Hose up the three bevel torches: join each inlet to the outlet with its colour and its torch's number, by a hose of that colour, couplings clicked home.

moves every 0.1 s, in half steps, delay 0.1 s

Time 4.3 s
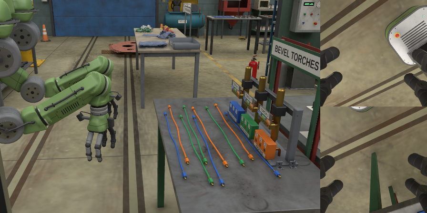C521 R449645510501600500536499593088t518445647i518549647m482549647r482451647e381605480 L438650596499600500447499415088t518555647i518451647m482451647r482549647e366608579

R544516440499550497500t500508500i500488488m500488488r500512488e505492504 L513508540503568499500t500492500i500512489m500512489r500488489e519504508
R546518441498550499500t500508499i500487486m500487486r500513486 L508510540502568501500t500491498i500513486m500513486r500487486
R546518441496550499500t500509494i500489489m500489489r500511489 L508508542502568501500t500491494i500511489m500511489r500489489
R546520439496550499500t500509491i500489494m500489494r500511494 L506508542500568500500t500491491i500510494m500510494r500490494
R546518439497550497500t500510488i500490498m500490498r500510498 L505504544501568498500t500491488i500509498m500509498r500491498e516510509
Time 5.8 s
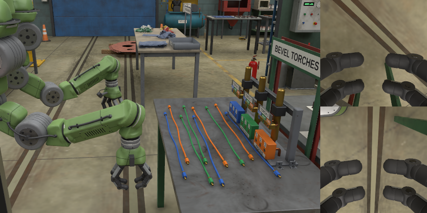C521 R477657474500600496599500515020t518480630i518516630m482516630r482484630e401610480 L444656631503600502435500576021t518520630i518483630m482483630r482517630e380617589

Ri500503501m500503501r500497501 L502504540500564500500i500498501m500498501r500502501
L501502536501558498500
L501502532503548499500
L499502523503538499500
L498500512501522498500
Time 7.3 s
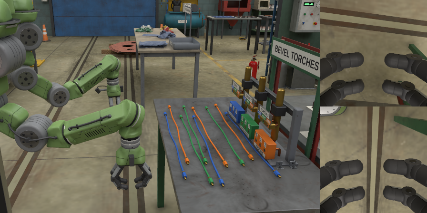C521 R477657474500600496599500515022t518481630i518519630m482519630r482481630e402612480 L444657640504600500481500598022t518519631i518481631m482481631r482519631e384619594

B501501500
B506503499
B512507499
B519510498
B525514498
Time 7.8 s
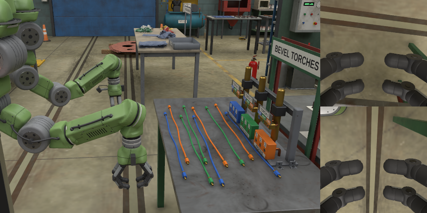C521 R480657476501600497599500515022t518481630i518519630m482519630r482481630e406614483 L447656642505600501481500598022t518519631i518481631m482481631r482519631e388619597

B531517497
L503502503 B537521496
B542524496
B546526495
B550528495
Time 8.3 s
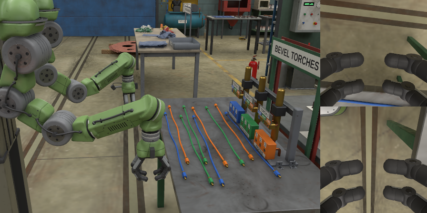C521 R497657489500600496599500514022t518481630i518519630m482519630r482481630e422614497 L467657656505600500482500598022t518519631i518481631m482481631r482519631e406619611

B554530494
B558532495
B560533494
B561534494
B562534494
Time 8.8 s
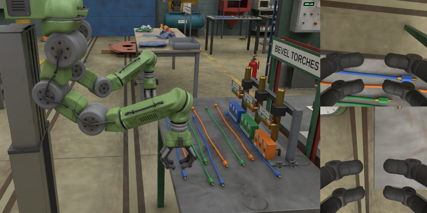C521 R522657508500600496599500512022t518481630i518519630m482519630r482481630e447614517 L495657675504600500484500599022t518519631i518481631m482481631r482519631e434619632

B562535494
B562534494
B560533494
B558532494
B555531494
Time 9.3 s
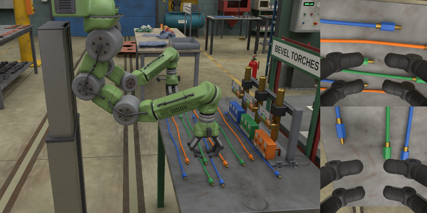C521 R546657526500600496600500510022t518481630i518519630m482519630r482481630e469614534 L523657693504600500486501599022t518519631i518481631m482481631r482519631e457619649

B552529495
B548527495
B544524496
B538522496
R497498497 B533519497
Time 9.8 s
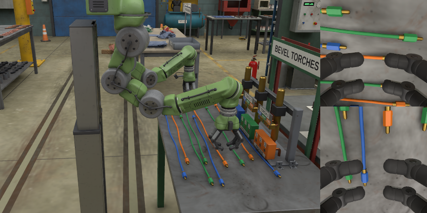C521 R569657541500600496600500508022t518481630i518519630m482519630r482481630e492614551 L548657709504600500488501599022t518519631i518481631m482481631r482519631e482619666

B527515497
B521511498
B514508499
L497496495502500500500 B508505499
hold
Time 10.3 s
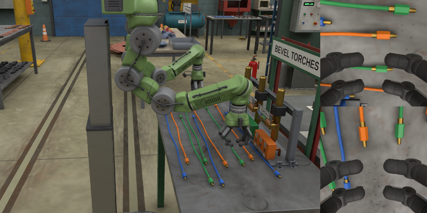C521 R579657548500600496600501507022t518481630i518519630m482519630r482481630e504613560 L559657716504600500489501599022t518519631i518481631m482481631r482519631e495619675

hold
hold
hold
hold
hold
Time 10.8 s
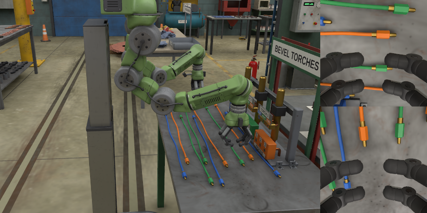C521 R578657547500600496600500507022t518481630i518519630m482519630r482481630e504613560 L559657716504600501489500599022t518519631i518481631m482481631r482519631e496619675

R510510512
R521522525
R538536541498498500500
R548546552
R551552556
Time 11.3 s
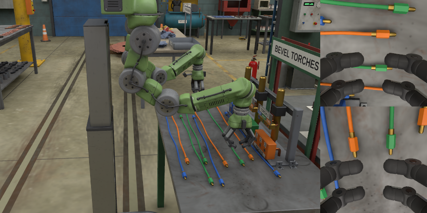C521 R584663554499600495600501508022t518481630i518519630m482519630r482481630e508615561 L559657716504600501489500599022t518519631i518481631m482481631r482519631e496619675

R548550552500498498500
R536544541
R524534530
R511520515
hold
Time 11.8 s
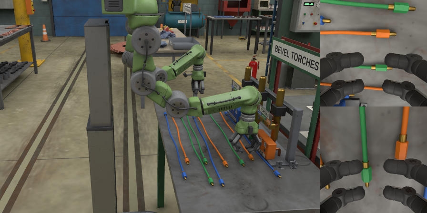C521 R595674565499600495600501509022t518481630i518519630m482519630r482481630e518618564 L560657716504600501489500599022t518519631i518481631m482481631r482519631e496619675

hold
hold
hold
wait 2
R496498499
hold
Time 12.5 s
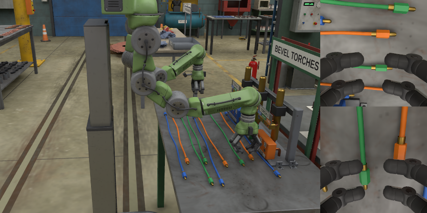C521 R595675565500600495600500509022t518481630i518519630m482519630r482481630e518619564 L560657716504600501489500599022t518519631i518481631m482481631r482519631e496619675

hold
hold
R491510496498500500500
R483522494498498500500
R480532496
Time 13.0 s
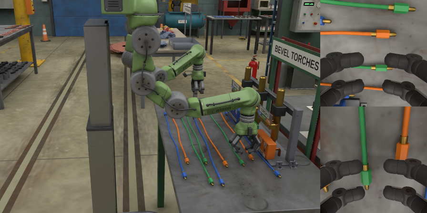C521 R593676564500600494600500509022t518481630i518519630m482519630r482481630e517619564 L560657716504600501489500599022t518519631i518481631m482481631r482519631e496619675

R485532495500498498500
R489532495
R492530498
R498524500
R498518500
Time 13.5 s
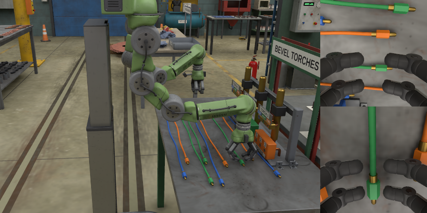C521 R591684564501600495599500510022t518481630i518519630m482519630r482481630e513622564 L560657716504600501489500599022t518519631i518481631m482481631r482519631e496619675

R498508498
hold
R498500500
hold
Rt500504500i500497500m500497500r500503500
R498500500t500506500i500495500m500495500r500505500
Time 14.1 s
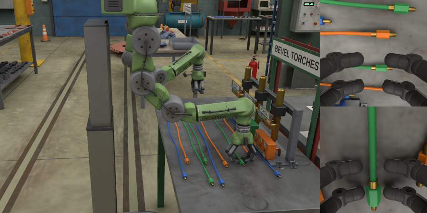C521 R591686564501600495599500510022t518481630i518519630m482519630r482481630e513623564 L560657716504600501489500599022t518519631i518481631m482481631r482519631e496619675

R498502500
Rt500504500i500495500m500495500r500505500
Ri500495500m500501500r500499500
Rt500502500i500495500m500501500r500499500
Rt500503500i500495500
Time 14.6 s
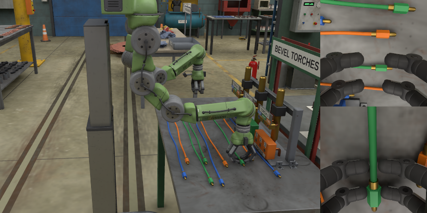C521 R591686564501600495599500510008t518488631i518511631m482516631r482484631e513623564 L560657716504600501489500599022t518519631i518481631m482481631r482519631e496619675

Rt500503500i500495500
Rt500504500i500495500
Rt500500499i500498499m500499499r500501499
Rt500506495i500489493m500489494r500511494
Rt500512491i500480486m500480488r500520488
Rt500516489i500476482m500476485r500524485
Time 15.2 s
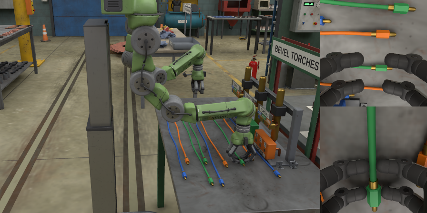C521 R591686564501600495599500510006t518489631i518510631m482515630r482485630e513623564 L560657716504600501489500599022t518519631i518481631m482481631r482519631e496619675

Rt500513492i500481487m500481489r500519489
Rt500512493i500482488m500483491r500517491
Rt500512492
Ri500480487m500482490r500518490
Rt500513491i500480486m500481489r500519489
Rt500514491i500479485m500480488r500520488
Ri500478485r500521488
Rt500515490i500478484m500479487r500521487
Ri500477483m500478486r500522486
Rt500515489i500476482m500477486r500523486
hold
R498494500
R498478500
R498458510500494500500t500516489
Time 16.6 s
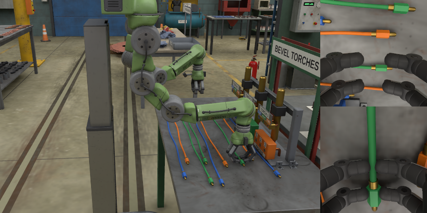C521 R591686564501600494599500510003t519490630i518509630m482513629r482486629e513623564 L560657716504600501489500599022t518519631i518481631m482481631r482519631e496619675

R495440534500476500500m500477485
R489436561500456500500r500523485
R484452582500448500500
R483472597500444500500
R484488601500444502500
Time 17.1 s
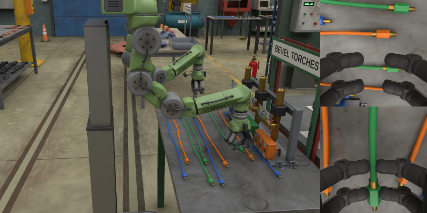C521 R589673577503600495592499539003t519490630i518509630m482513629r482486629e511620568 L559657716504600501489500599022t518519631i518481631m482481631r482519631e496619675

R484494601502446502500e504488528
R484498601502446502500e504488528
R484498601502444500500e506492530
R482500598502444500500e508494530
R482498600502446500500e511492533
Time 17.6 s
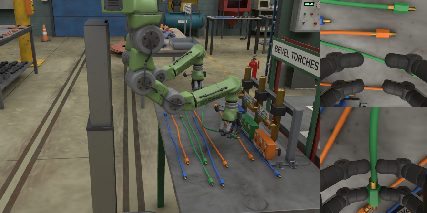C521 R585672601504600496566501575004t519490630i518509630m482513629r482486629e512618574 L560657716504600501489500599022t518519631i518481631m482481631r482519631e496619675

R484500601502446500500e516490538
R490502600502444500500e521488542
R498504600502446500500e528484547
R512506595502448500500e538478551
R527512580502450500500e546472551
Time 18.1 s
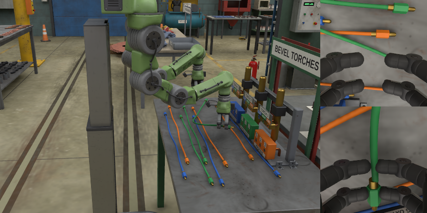C521 R583673627504600498523501597004t519490630i518509630m482513629r482486629e517615584 L560657716504600501489500599022t518519631i518481631m482481631r482519631e496619675

R538514562502458500500
R541514538502472498500
R534510520502486498500
R520504504502494498500
hold
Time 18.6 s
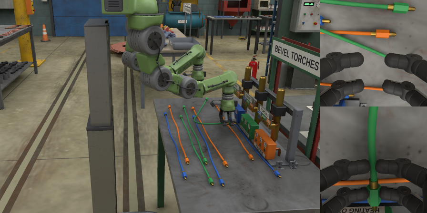C521 R592677643504600499491501600004t519490630i518509630m482513630r482486629e528608596 L560657716504600501489500599022t518519631i518481631m482481631r482519631e496619675

hold
hold
hold
hold
hold
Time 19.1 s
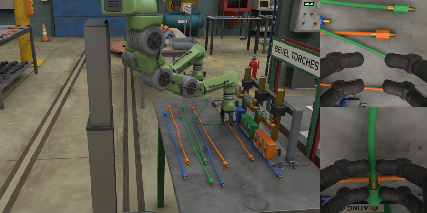C521 R592677642505600500490501600004t519490630i518509630m482513630r482486629e528608595 L559657716504600501489500599022t518519631i518481631m482481631r482519631e496619675

hold
R498498498
hold
hold
hold
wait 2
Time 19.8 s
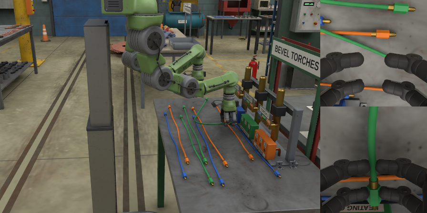C521 R592677642505600500491501600004t519490630i518509630m482513630r482486629e528608595 L560657716504600501489500599022t518519631i518481631m482481631r482519631e496619675

hold
hold
hold
hold
hold
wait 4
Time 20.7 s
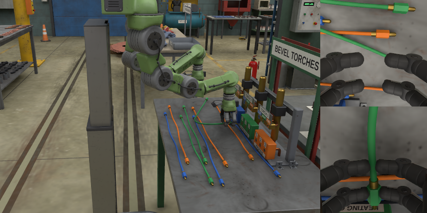C521 R592677642505600500491501600004t519490630i518509630m482513630r482487629e528608595 L560657716504600501489500599022t518519631i518481631m482481631r482519631e496619675

hold
hold
hold
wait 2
R514498501500500498500
R528496502501500494500
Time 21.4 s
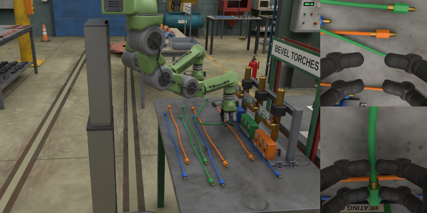C521 R593677642505600500491501600004t519490630i518509630m482514630r482486629e529608596 L560657716504600501489500599022t518519631i518481631m482481631r482519631e496619675

R531496501
R523498499
R516496502
R510498500
R507498497
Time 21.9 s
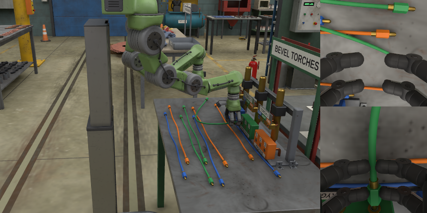C521 R599677643507600500491500600004t519490630i518509630m482513630r482486629e533605597 L560657716504600501489500599022t518519631i518481631m482481631r482519631e496619675

hold
R504498499
hold
hold
R500498498
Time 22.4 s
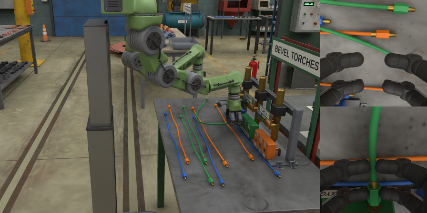C521 R600677643507600500491500600004t519490630i518509630m482513630r482486629e534605598 L559657716504600501489500599022t518519631i518481631m482481631r482519631e496619675

hold
hold
R504498499
R511498498
R515496499
R516496500
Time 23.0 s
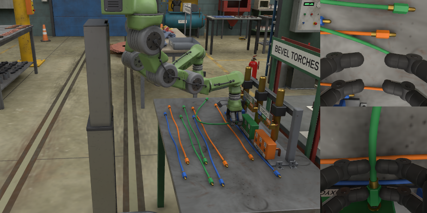C521 R601677643507600500491500600004t519490630i518509630m482513630r482486629e535604598 L559657716504600501489500599022t518519631i518481631m482481631r482519631e496619675

R520496500
R522496501
hold
R515496499
R509496498
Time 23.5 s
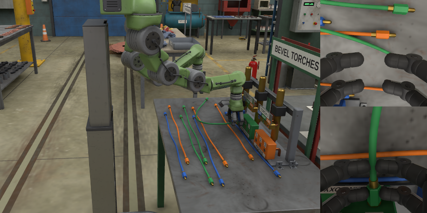C521 R603677643507600500491500600004t519490630i518509630m482513630r482486629e537602599 L559657716504600501489500599022t518519631i518481631m482481631r482519631e496619675

R502496498
R500496498
R498496498500500500500
hold
R498496498
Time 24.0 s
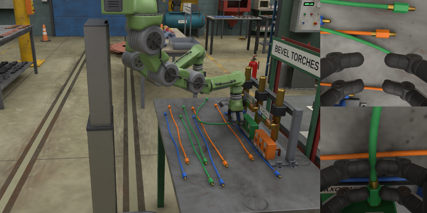C521 R603677643507600500491500600004t519490630i518509630m482513630r482486629e536603599 L560657716504600500489500599022t518519631i518481631m482481631r482519631e496619675

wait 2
Rt500514491i500478485m500479486r500521487
R500498498t500505495i500490492m500489493r500511493
R500496498t500495500i500504499m500501499r500499500
R500494498t499491500i500510500m500506500r500495501
R500492498t499491501i500511500m500507501r500494501
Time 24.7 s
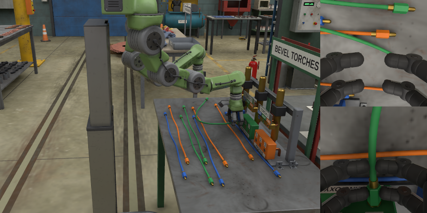C521 R602676643507600500491501600008t519487630i518511630m482514629r482486629e536603599 L559657716504600501489500599022t518519631i518481631m482481631r482519631e496619675

R497488497i500508501r500494501
R485472495t500498501i500503501m500502501r500498501
R469456491
R440456476t500501500
R422466454
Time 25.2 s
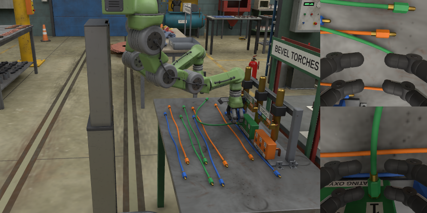C521 R601671643508600500491500600024t518480631i518520631m482520631r482480631e533604597 L560657716504600500489500599022t518519631i518481631m482481631r482519631e496619675

R446484420
R488498395
R514510380
R521514380
R521514378
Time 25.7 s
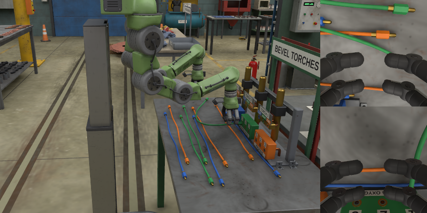C521 R593668620508600501491500600023t518481631i518519631m482519631r482481631e520613581 L559657716504600500489500599022t518519631i518481631m482481631r482519631e496619675

R519512379
R517512379
R516514381e498500461
R516520389e503500466
R516528401500502502500e507502471
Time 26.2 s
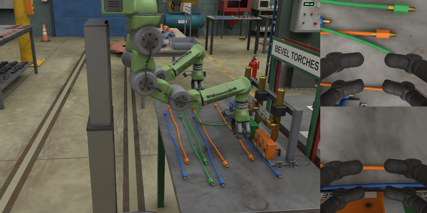C521 R598671589507600501491500600023t518481631i518519631m482519631r482481631e519614570 L559657716504600501489500599022t518519631i518481631m482481631r482519631e496619675

R513534421e509506477
R511530443
R505520470
hold
hold
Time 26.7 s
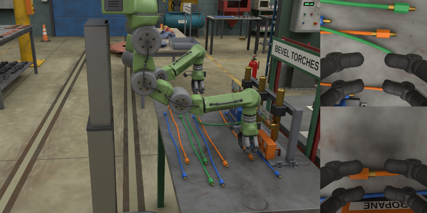C521 R601678575506600501491499600023t518481631i518519631m482519631r482481631e520615566 L560657716504600501489500599022t518519631i518481631m482481631r482519631e496619675

R496498499
hold
hold
R506506499
R512514501500498498500
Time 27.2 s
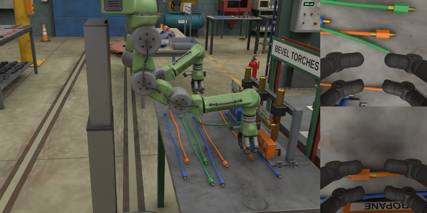C521 R601678574506600501492500600023t518481631i518519631m482519631r482481631e520615566 L560657716504600501489500599022t518519631i518481631m482481631r482519631e496619675

R514518501
R514518501
R510518502
R504520501
R502518498
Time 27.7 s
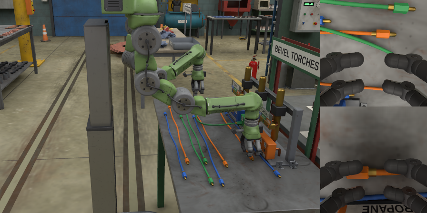C521 R604683575507600501491500600023t518481631i518519631m482519631r482481631e524616567 L560657716504600501489500599022t518519631i518481631m482481631r482519631e496619675

R498516498
hold
hold
hold
R494498499
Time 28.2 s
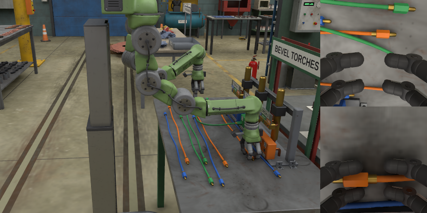C521 R605686575507600501491500600023t518481631i518519631m482519631r482481631e524616567 L560657716504600501489500599022t518519631i518481631m482481631r482519631e496619675

R490500500
R484500498
R478498497
R478498497
R480498498500502500500
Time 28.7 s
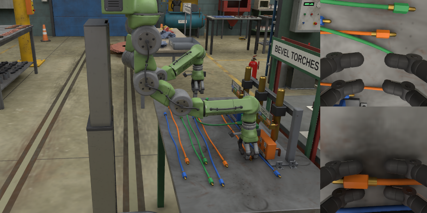C521 R601686575507600501491500600023t518481631i518519631m482519631r482481631e521617566 L560657716504600501489500599022t518519631i518481631m482481631r482519631e496619675

R490486500500510500500
R496476499500522500500
R500476500500538500500
R498486500500550502500
R498490500500556502500
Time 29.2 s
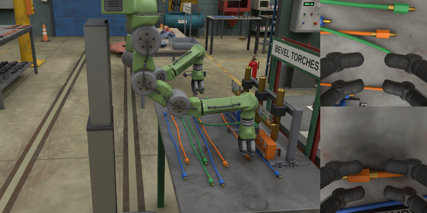C521 R600682574507600499515500599023t518481631i518519631m482519631r482481631e519617567 L560657716504600501489500599022t518519631i518481631m482481631r482519631e496619675

R498490500500558500500
R500490500500558500500
R500490500502558500500
R500490500502558500500
R498492500500558500500
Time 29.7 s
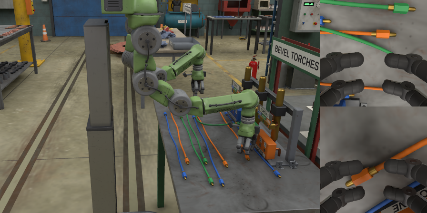C521 R600680575505600497558500581023t518481631i518519631m482519631r482481631e520618567 L560657716504600501489500599022t518519631i518481631m482481631r482519631e496619675

R498490500500556500500
R498490502502556500500
R498490502502558500500
R498490502500558500500
R500490502500554500500
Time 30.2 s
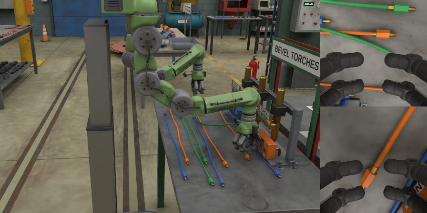C521 R600678575503600495591500542023t518481631i518519631m482519631r482481631e521618568 L560657716504600501489500599022t518519631i518481631m482481631r482519631e496619675

R500492502502548500500
R498494502502540500500
R498494500500532500500
R498496500500518500500
hold
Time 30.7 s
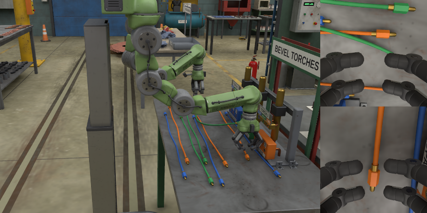C521 R600676575501600495600500506023t518481631i518519631m482519631r482481631e523618568 L560657716504600501489500599022t518519631i518481631m482481631r482519631e496619675

hold
hold
R500514500500506500500
R502530500500512500500
R502538500500512500500
R502536500500508500500
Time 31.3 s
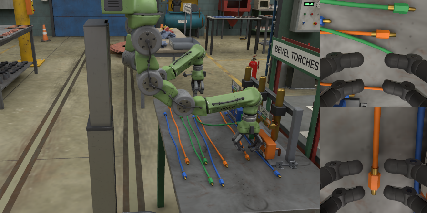C521 R600679576500600495600500501023t518481631i518519631m482519631r482481631e524618568 L560657716504600501489500599022t518519631i518481631m482481631r482519631e496619675

R498530500
R498520500500502498500
R498510500
hold
hold
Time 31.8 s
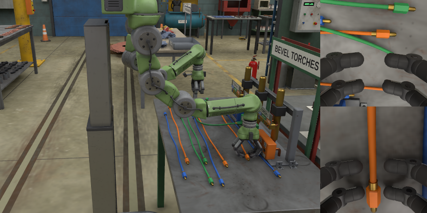C521 R601686576500600495600500497023t518481631i518519631m482519631r482481631e524620568 L560657716504600501489500599022t518519631i518481631m482481631r482519631e496619675

hold
Rt500505500i500495500m500495500r500505500
R498502498
Ri500495500m500495500r500505500
R496502499t500503500i500495500m500498500
Ri500495500m500500499r500500499
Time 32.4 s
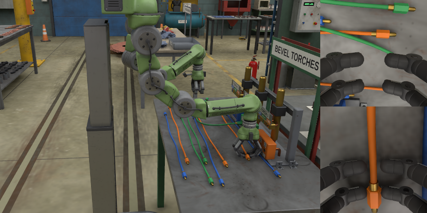C521 R601686576500600495600500497014t518486630i518515630m482516631r482484631e524620568 L560657716504600501489500599022t518519631i518481631m482481631r482519631e496619675

Rt500502500i500495500
Rt500503500i500495500
Rt500503500i500495500
Rt500503500i500495500
Rt500499500i500499500
Rt500505496i500490494m500491496r500510495
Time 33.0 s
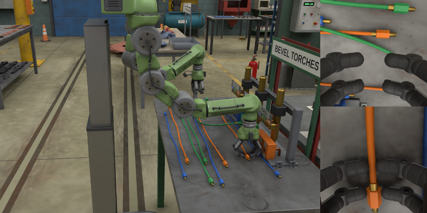C521 R601686576500600495600499497006t518488631i518510631m482516630r482484631e524620568 L560657716504600501489500599022t518519631i518481631m482481631r482519631e496619675

Rt500512492i500482487m500482490r500519489
Rt500516489i500476482m500476485r500524484
Rt501514491i500479485m500479487r500521487
Rt501511493i500482488m500483490r500517490
Rt500509495i500485491m500486493r500514493
R496498499t500506497i500489494m500490496r500510496 L501500496
